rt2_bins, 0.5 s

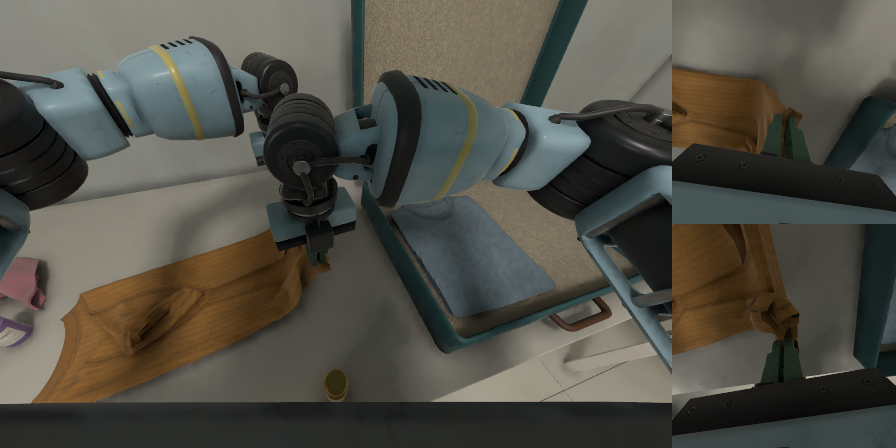R 405 31 179, 0 -1 -100, 34 -94 1, 3. L 610 108 172, 0 1 -100, 35 -94 -1, 8. Base. Head 0 49. Camera 196 0 501, 66 0 -75, 0 -100 0

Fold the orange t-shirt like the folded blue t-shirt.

0 128 128 128 128 128 128 249 128 128 128 128 128 128 237 109 172 128 128 128
